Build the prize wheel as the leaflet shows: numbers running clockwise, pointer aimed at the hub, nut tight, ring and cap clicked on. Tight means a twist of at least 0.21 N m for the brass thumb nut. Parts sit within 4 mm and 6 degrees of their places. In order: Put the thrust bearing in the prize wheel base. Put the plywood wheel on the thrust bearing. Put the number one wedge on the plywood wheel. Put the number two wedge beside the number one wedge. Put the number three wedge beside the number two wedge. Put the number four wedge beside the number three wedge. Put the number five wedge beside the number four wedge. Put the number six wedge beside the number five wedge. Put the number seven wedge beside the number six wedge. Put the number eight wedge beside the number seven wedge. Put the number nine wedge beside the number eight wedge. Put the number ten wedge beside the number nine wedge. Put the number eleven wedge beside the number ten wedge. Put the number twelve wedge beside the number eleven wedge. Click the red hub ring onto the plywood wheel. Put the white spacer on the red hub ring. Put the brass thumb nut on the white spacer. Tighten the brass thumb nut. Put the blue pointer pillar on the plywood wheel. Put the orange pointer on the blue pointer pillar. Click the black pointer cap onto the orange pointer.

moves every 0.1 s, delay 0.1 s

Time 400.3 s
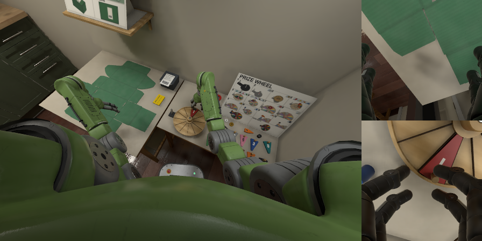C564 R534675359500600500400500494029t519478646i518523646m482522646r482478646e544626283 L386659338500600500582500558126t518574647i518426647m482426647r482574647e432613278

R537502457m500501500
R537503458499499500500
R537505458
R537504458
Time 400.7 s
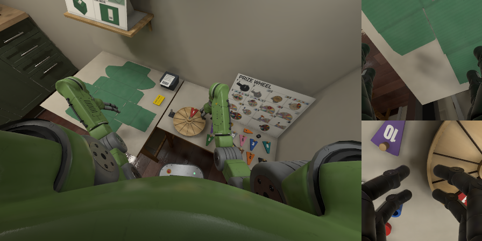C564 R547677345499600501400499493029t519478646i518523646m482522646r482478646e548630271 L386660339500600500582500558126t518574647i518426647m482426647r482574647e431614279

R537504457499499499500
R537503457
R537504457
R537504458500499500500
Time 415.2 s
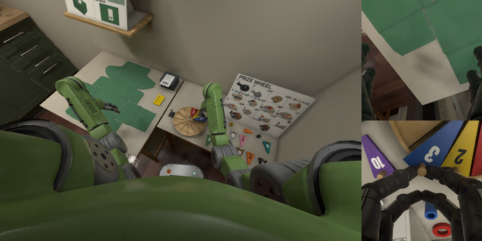C564 R544678349509600501430506571006t519489646i518512646m482505644r482493644e546633273 L386660339500600500582500558126t518574647i518426647m482426647r482574647e431614279

R501504500500503500500
R500505499
R498505499
R496504498500500501500
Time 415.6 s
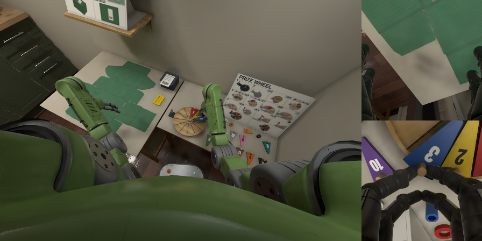C564 R543681349509600501432506573006t519489646i518512646m482505644r482493644e546633273 L386660339500600500582500558126t518574647i518426647m482426647r482574647e431614279

R494503499
R496503499500500503500
R499503499500500505500
R502504499500500506500
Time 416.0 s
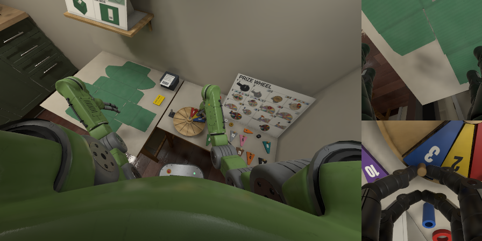C564 R542682349505600500431503573006t519489646i518512646m482505644r482493644e547634273 L386660339500600500582500558126t518574647i518426647m482426647r482574647e432614279

R503505499500500507500
hold
hold
hold
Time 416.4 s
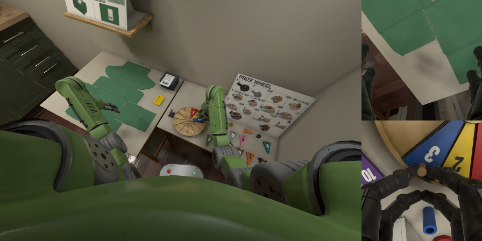C564 R542684349499600500431499573006t519489646i518512646m482505644r482493644e547634273 L385660339500600500582500558126t518574647i518426647m482426647r482574647e431614279

R500500499t500507497i500489495m500494497r500506497
R501501499t500502499i500497499m500498499r500502499
Rt500499500i500501500m500501500r500499500
Rt500499500i500501500m500501500r500499500
Rt500498500i500502500m500502500r500498500
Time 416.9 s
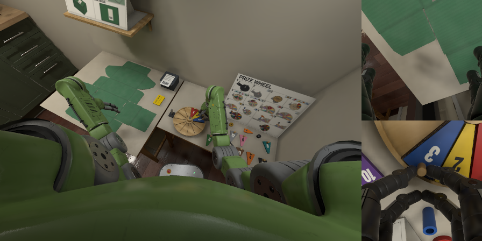C564 R542684349499600500431499573010t519487646i518513647m482507644r482492644e548634273 L386660339500600500582500558126t518574647i518426647m482426647r482574647e431614279

Rt500498500i500502500m500502500r500498500
Rt500494500i500506500m500508501r500493501
R501490498t500492500i500508500m500512502r500489502
R503477497t500493500m500512502r500489502
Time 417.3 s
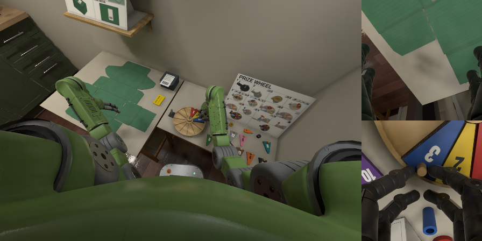C564 R542684349499600500431499573018t519483646i518517647m482511645r482488645e548634273 L386660339500600500582500558126t518574647i518426647m482426647r482574647e431614279

R515476487500495500500
R531485474500488500500r500496501
R542496464499482500500m500502500
R546501461499479500500
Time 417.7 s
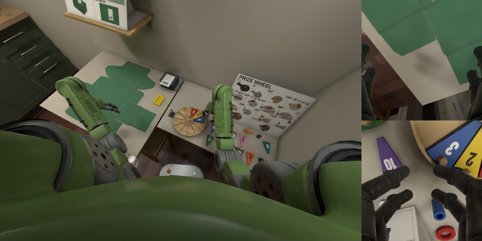C564 R550676342499600501424499565028t519478646i518522647m482521646r482479646e549633268 L386660339500600500582500558126t518574647i518426647m482426647r482574647e432614278

R546503461499479500500m500501500r500499500
R545504462500479499500
R545504462500478499500
R545504462499478499500
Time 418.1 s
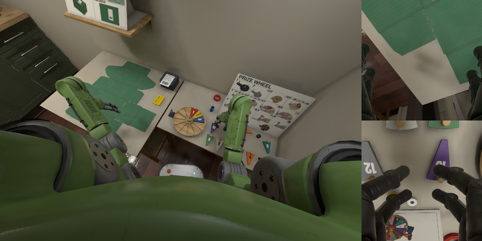C564 R568677327498600501408498539029t519478646i518522647m482522646r482478647e551634256 L385660339500600500582500558126t518574647i518426647m482426647r482574647e431614279

R545504461499478498500
R545504461499479498500
R545504461500479499500
R546504461500478499500
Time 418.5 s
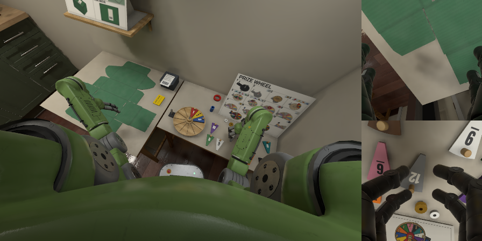C564 R589679309499600501400499506029t519478646i518522647m482522646r482478647e549632246 L385660339500600500582500558126t518574647i518426647m482426647r482574647e431614279

R545505462499478499500
R544505463499479499500
R536508468499483499500
R527511476500488499500
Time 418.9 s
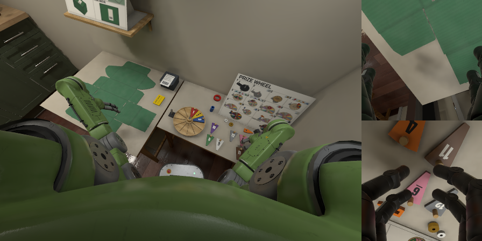C564 R606681295499600500403499478029t519478646i518522647m482522646r482478647e549631246 L385660339500600500582500558126t518574647i518426647m482426647r482574647e431614279

R515510486500493499500
hold
hold
R500500499
